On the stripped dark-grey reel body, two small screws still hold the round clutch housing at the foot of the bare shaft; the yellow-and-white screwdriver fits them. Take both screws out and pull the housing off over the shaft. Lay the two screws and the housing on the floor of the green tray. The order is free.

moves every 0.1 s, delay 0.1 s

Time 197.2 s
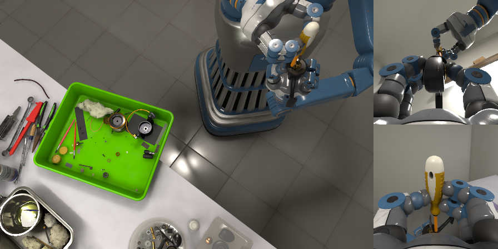C572 R550608323567499425428524435011t500482607i516517609m485515608e489592435 L560644328484402493403514520022t500523615i514478617m484478616e641693358

R499497500
R499497500i499491494m498494497
hold
R500499501
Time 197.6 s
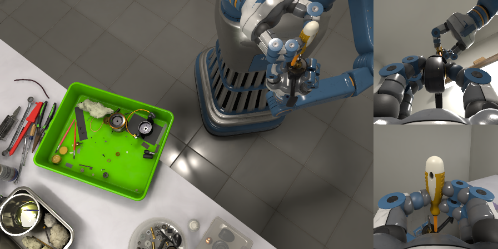C572 R549607323566500425428524435011t500482607i516517609m485515608e489592435 L560644328484401494403514520023t500523615i514478617m484478616e641692358

hold
R500500501
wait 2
R499499502500506500500
R499500504500511500500
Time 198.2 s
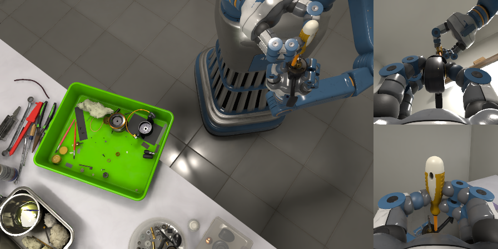C572 R549607323566499425428524435011t500482607i516517609m485515609e489592436 L560644328484401494403514520023t500523615i514478617m484478616e641693358

Lt500484491i490514492m512512494
R500500501500502500500
hold
hold
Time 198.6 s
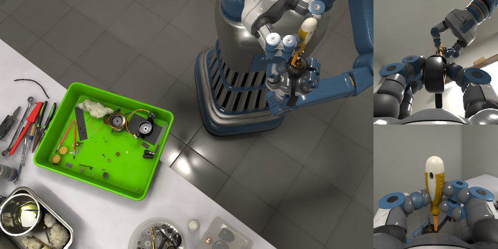C572 R549607324559499419421524443011t500482607i516517609m485515609e490592439 L560644328484401494403514520023t500523615i514478617m484478617e641693358

hold
hold
hold
hold
R500498501
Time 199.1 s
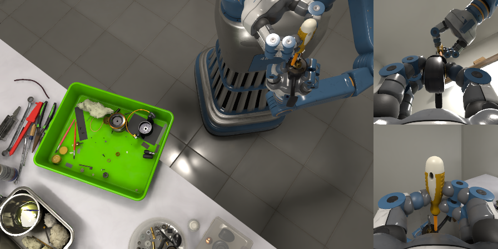C572 R549607324559499419421524443011t500482607i516517609m485515609e490592439 L560644328484401494403514520023t500523615i514478617m484478617e641693358

R499497501
hold
R500501501
hold
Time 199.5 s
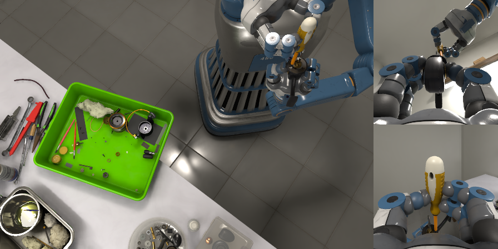C572 R549606324559499419421524443011t500482607i516517609m485515609e490592439 L560644328484401494403514520023t500523615i514478617m484478617e641693358

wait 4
R500500500
R500501500 Li491514492m513512493
hold
hold
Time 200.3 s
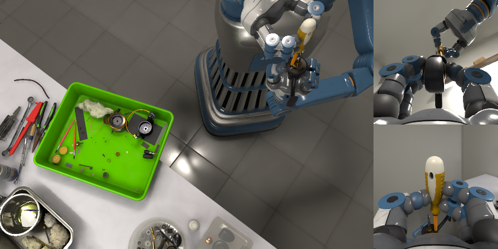C572 R549607324559499419421524443011t500482607i516517609m485515609e490592439 L560644328484401494403514520023t500523615i515478617m484478617e641693358

R501501501
hold
R500501501
R500501501
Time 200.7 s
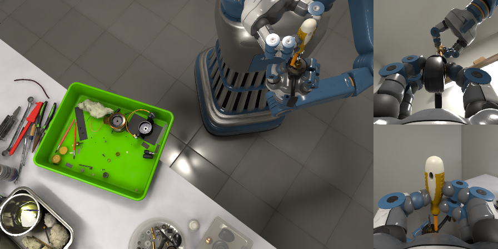C572 R549608324559499419421524443011t500482607i516517609m485515609e490592439 L560644328484401494403514520022t500523615i515478617m484478616e641693358

R500501500
R501501500
hold
R500501501
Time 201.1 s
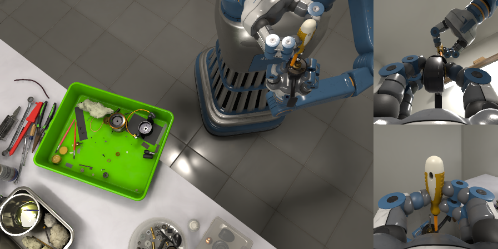C572 R549608324559499419421524443011t500482607i516517609m485515609e491592439 L560644328484402493403514520022t500523615i515478617m484478616e641693358

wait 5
R501500501
hold
hold
Ri498491495m499493496
hold
hold
hold
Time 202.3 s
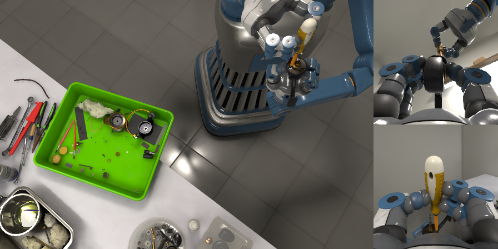C572 R549608324559499419421524443011t500482607i516517609m485516609e491592439 L560644328484402493403514520022t500523615i515478617m484477616e641693358

hold
R500500501
R500499501
hold
R500499500
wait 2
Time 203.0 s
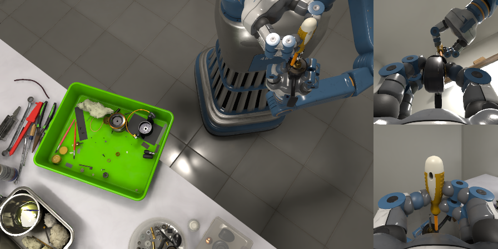C572 R549607324559499419421524443011t500482607i516517609m485516609e490592439 L560644328484401494403514520022t500523615i515478617m484477616e641693358

hold
L501501501
L501502501
hold
L500499500
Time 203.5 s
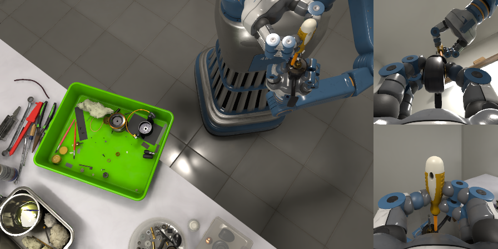C572 R549608324559499419421524443011t500482607i516517609m485515609e490592439 L560644328484401494403514520022t500523615i515478617m484477616e641693358

hold
L500498500
hold
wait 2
L500500501500502501500
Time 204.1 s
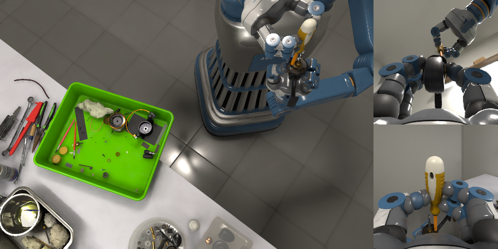C572 R549608324559499419421524443011t500482607i516517609m485515609e490592439 L560644328484401494403514520022t500523615i515478617m484477616e641693358

L500500501500503501500
L500500501500502500500
L500499500
L500498500
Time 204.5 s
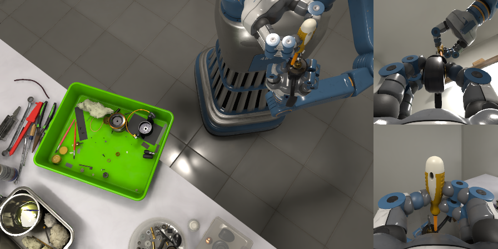C572 R549608324559499419421524443011t500482607i516517609m485515609e490592439 L560644328485401494404514523022t500523615i515478617m484477616e641693358

hold
hold
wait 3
L499498501
Li492514492m513512494
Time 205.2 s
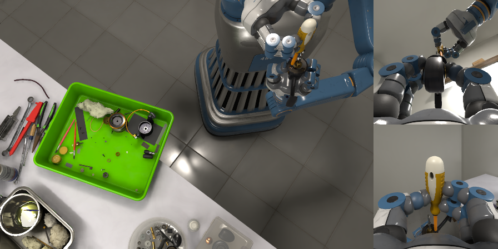C572 R549608324559499419421524443011t500482607i516517609m485515609e490592439 L560644328485401494404514523022t500523615i515478617m484477616e641693358

hold
L500499500
hold
hold
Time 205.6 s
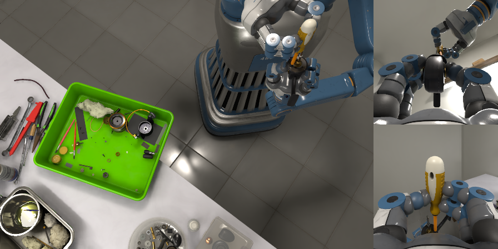C572 R549608324559499419421524443011t500482607i516517609m485515609e490592439 L560644328485401494404514523023t500523615i516478616m486477617e641693358

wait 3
L500498500
Ri499491493 L500497500
L500497501
hold
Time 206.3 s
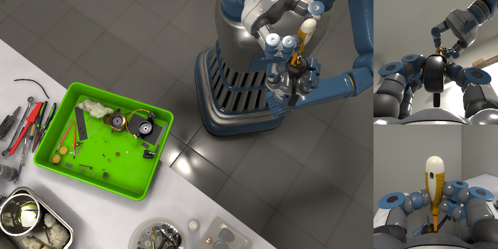C572 R549607324559499419421524443011t500482607i516517609m485515609e490592439 L560643328485401494404514523023t500523615i516478616m486477617e641692358

hold
hold
R500500500500499500500 L500498499502508500500
R500500500499498500500 L501498498504516501500
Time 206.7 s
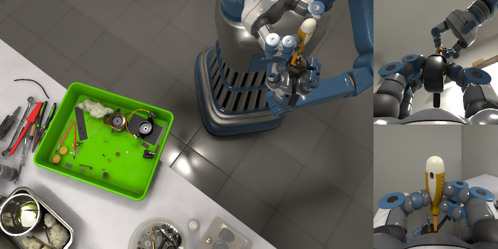C572 R549607324559499419422524443011t500482607i516517609m485515609e490592439 L560643328484401494404514525023t500523615i516478616m486477617e641692358

R500500501499496500500e492504495 L501498497506526501500
R501500501499494500500e490505493 L501498496508536502500t500485492i489514492m511513493
R500500500498493499500 L500499495509543502500
R500500500498492499500 L499499494509547503500
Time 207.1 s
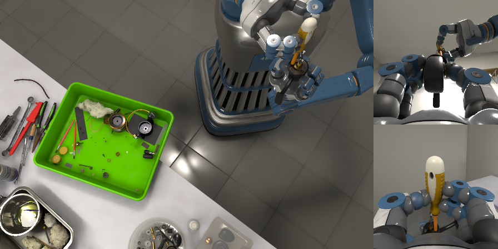C572 R549607324564498423426523437011t500482607i516517609m485515609e487594437 L560643326483402490425507566023t500523615i516478616m486477617e642690357

R500499500498492499500 L499499494510549503500
R500500500499492499500e498500491 L497500494510549503500
R501500500499491500500 L496499495510549503500
R500500500498491500500 L494500495510550503500
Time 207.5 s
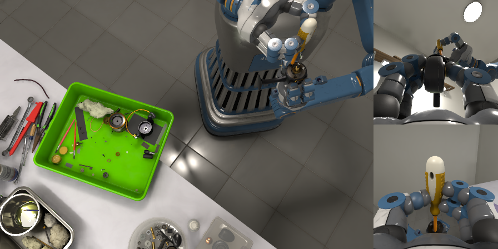C572 R549607324573496432435523428011t500482607i516517609m485515609e486594434 L559644324480403490489492599023t500523615i516478616m486477617e642685356

R500500501498492499500 L494500496509550504500
R500500501498492499500 L493499498509549504500
R500500500498492499500 L493499500509549503500
R500500500499492499500 L493500500509549503500
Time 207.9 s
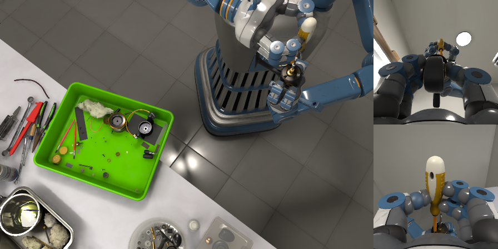C572 R549607324581493442445521419011t500482607i516517609m485515608e488592429 L557644322478403492560480577022t500523615i516478616m486477617e640681354

R500500500499492500500 L493499502510549503500
R500500500498492500500 L493499503510550503500
R501500501498492499500 L494499505509550503500
R501500500498492499500 L495499505509549503500
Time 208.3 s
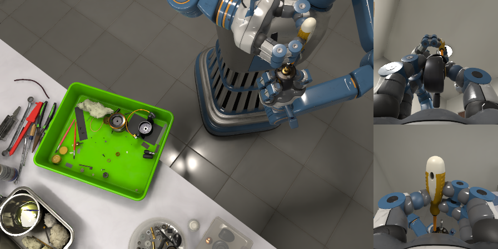C572 R549607324588492453455520413011t500482607i516517609m485515608e491589424 L554645323478403495597478511022t500523615i516478616m486477617e636678353

R500500500498492499500 L495499506509549503500
R500500500498492499500 L497498507509549503500
R500500500498492499500 L498498508510550503500
R501500500498491500500 L500498508510550503500m510514493
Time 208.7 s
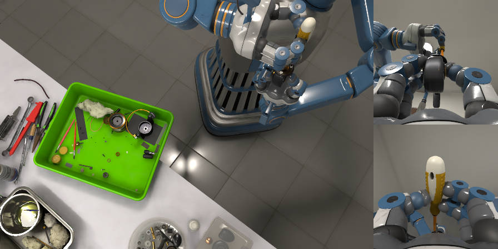C572 R549608324593489464466518408011t500482607i516517609m485515608e496587417 L552645326480402498578486440022t500523615i516478616m486477617e633677352

R501500500498491500500 L501497507509549503500
R500500500498492499500 L502497507509549503500
R500500500498492499500 L504497507509549503500
R500500501498492499500 L505497506509549503500
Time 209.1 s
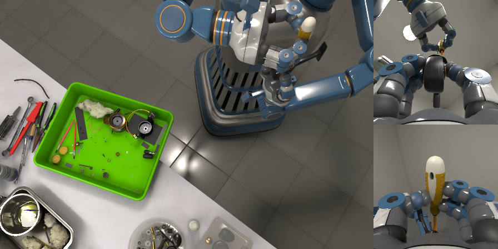C572 R549608324597488477479516404011t500482607i516517609m485515609e505584408 L553645329483401497515501401022t500523615i516478616m486477617e632675352

R501500500499492499500e521498478 L506497504509550503500
R500499500499492499500 L506497503508549503500
R501499500498492499500 L506497502508546503500
R500500500498493499500 L506497501508542503500
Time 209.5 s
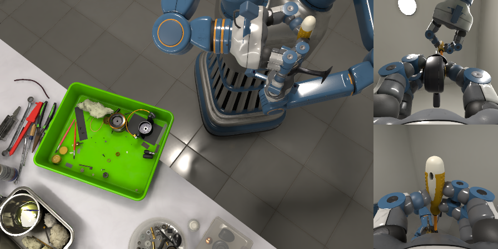C572 R549607324599487489491514401011t500482607i516517608m485515609e513583399 L555644330485401495444512418022t500523615i516478616m486477617e634674351

R500500500499495499500 L504497500506534503500
R501500501499496499500 L503498500504525502500
L502499501502513501500
R500500500 L501501501500504500500
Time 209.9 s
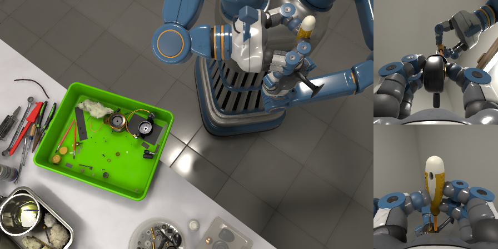C572 R549608324599486497499513401011t500482607i516517608m485515609e517584393 L557644330486401493413516453022t500523615i516478616m486477617e636673352

L500501501
Ri499491495m499493495 L500502500i488513492m509514493
hold
L500501501
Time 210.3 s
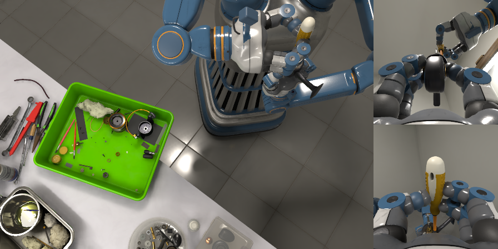C572 R549608324599486497499513401011t500482607i515517609m484515608e517584393 L557645330486401493413516454023t500523615i516478616m486477617e636673352

L500501501
hold
hold
hold
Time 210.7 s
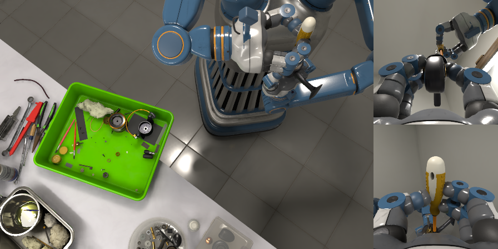C572 R549608324599486497499513401011t500482607i515518609m484515608e517584393 L557645330486401493413516454023t500523615i516478616m485477617e636673352

R500499501500501500500 L498499501498489500500
R500499501501503501500 L497499501496476499500e499513502
R500500501501506501500 L495500501494465498500
R501500501501507500500 L494500500493457498500
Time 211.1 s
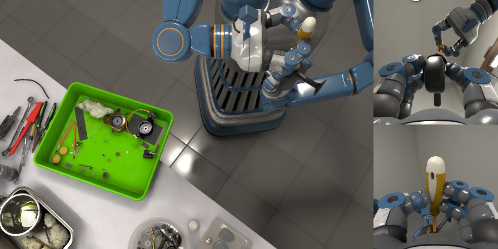C572 R549608324599487493495513401011t500482607i515518609m484515608e516584394 L557645330487401494427514433023t500523615i516478616m485477617e636676352

R500499501501508500500 L493500499492452498500
R499499500501508501500 L493501498491449497500
R499499501501508501500 L494500497491448497500
R500500501502508501500 L495500495491448497500
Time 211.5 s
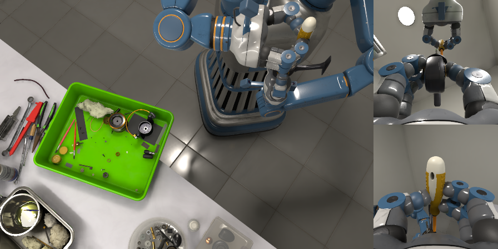C572 R549607324597487482484515402011t500482607i515518609m484515608e510583402 L554646330486401497492504400023t500523615i516478616m485477617e633679352

R500500501502508501500 L496500494491448497500
R500500501501508501500 L498500493491448497500
R500499501501508501500 L499500493491448497500e500500500
R499499500502509501500 L501500493491448497500
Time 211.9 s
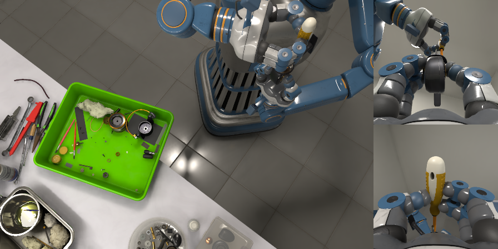C572 R549608324595489469471517406011t500482607i515518609m484515608e501585411 L552646327484401499566490425023t500523615i516478616m485477617e632681353

R500499501502508501500 L502499494491448497500
R500500501501508501500 L504499494491448497500
R500500501501508501500 L505498495491449497500
R499499501501508500500 L505498496491449497500
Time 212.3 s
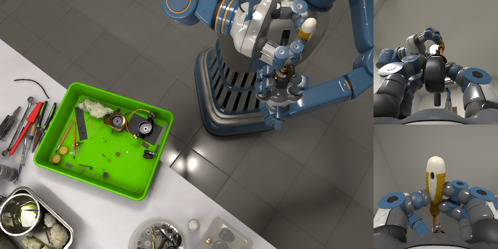C572 R549608324590491457460518410011t500482607i515518609m484515608e493588419 L553646324480402498598480496023t500523615i516478616m485477617e634683353

R499499501502508500500 L506498497491448497500i488512493
R500499501502508501500e488509514 L508498498490448497500
R500499500501509501500 L508498500490448496500
R500500501501508501500 L507498502491448496500
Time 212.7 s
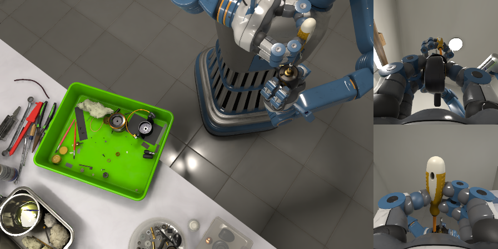C572 R549608324584493446449520417011t500482607i515518609m484515608e488591426 L556646322477403495569481569023t500523615i515478616m485477617e638686355

R500499501501508501500 L507498503491448497500
R500499501502508500500 L507498504490448497500
R500500501502508500500 L506498506490448497500e507508505
R500500501501508501500 L505498507490448497500e506498501
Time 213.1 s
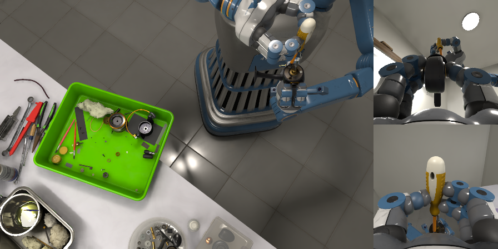C572 R549608324577495436439522424011t500482607i515518609m484515608e485594431 L559645324478403491497491600023t500523615i515478616m485477617e642691358

R500499501501508501500 L503498507491448496500e504497500
R500499500501508501500 L501498508491449496500e502499500
R500500501501508500500 L500499508491453497500e499500500
R500500501502507500500 L499498507492458497500e498504501
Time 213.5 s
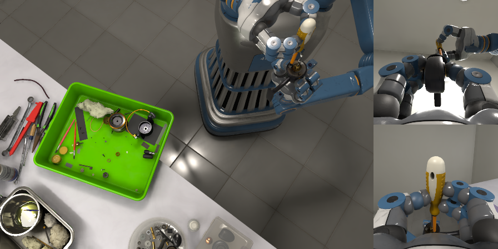C572 R549608324568497427429522433011t500482607i515518609m484515608e484596435 L560645327480403488428506569023t500523615i515478616m485477617e644691359

R500500501501505501500i501490494m500494496 L498498505494466497500e497507502
R500499500501504501500 L499499504495474498500
R500499500 L499499503496482499500
R500500501500501500500 L499499501498490499500
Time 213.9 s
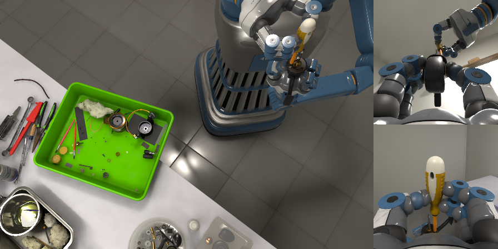C572 R549608324563499422424523439011t500482607i516517609m485515608e485595437 L560644329482402488405514528023t500523615i515478616m485477617e643693359

L499499501499495500500
L500499501
hold
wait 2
L499500501
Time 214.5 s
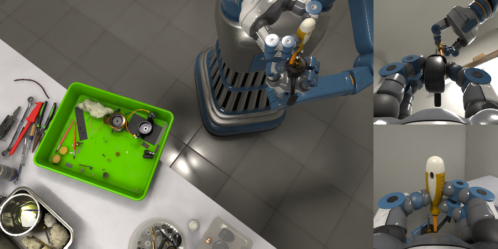C572 R549608324562499422424523439011t500482607i516517609m485515608e485595437 L560644329483402488403514521023t500523615i515478616m485477617e643695360

hold
hold
L500498500
hold
hold
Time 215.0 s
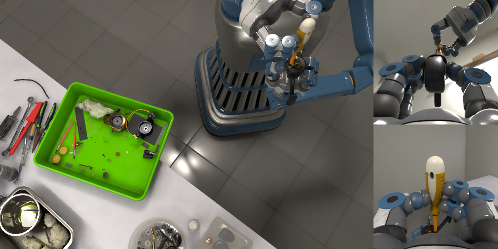C572 R549608324562499422424523439011t500482607i516517609m485515608e485595437 L559644329483402488403514521023t500523615i515478616m485477617e642695360

hold
Lm509514492
hold
hold
hold
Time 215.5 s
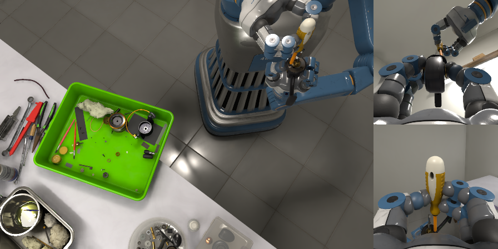C572 R549608324562499422424523439011t500482607i516517609m485515608e485595437 L559644329483402488403514521022t500523615i515478616m484478617e642695360

hold
L499499500
hold
hold
hold
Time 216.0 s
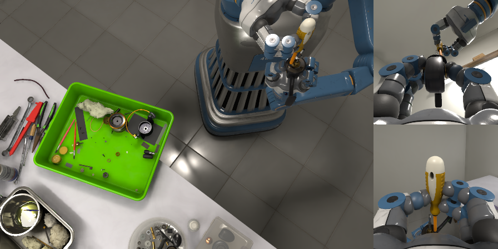C572 R549608324562499422424523439011t500482607i516517609m485515608e485595437 L559644329483402488403514521022t500523615i515478616m484478617e642695359

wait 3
R500498500
R499498499
hold
R500500501
R500501501
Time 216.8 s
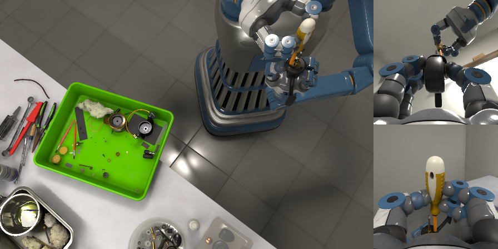C572 R548607324562499422424523439011t500482607i516517609m485515608e485595437 L559644329483402488403514521022t500523615i515478616m484478617e642695359

hold
R500501500
hold
Li489512494m510514492
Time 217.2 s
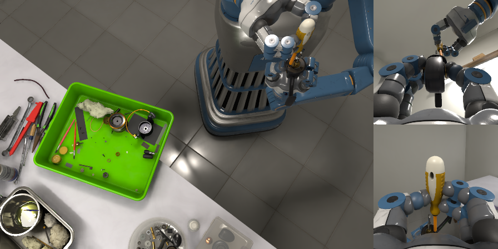C572 R549608324562499422424523439011t500482607i516517609m485515608e485595437 L559644329483402488403514521022t500523615i515478616m484478617e642695359

hold
hold
R500498501
R500497501
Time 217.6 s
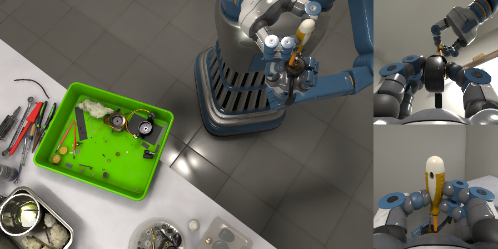C572 R549608324562499422424523439011t500482607i516517609m485515608e485595437 L559644329483402488403514521023t500523615i515478617m484478617e642695359

hold
hold
R501501501
hold
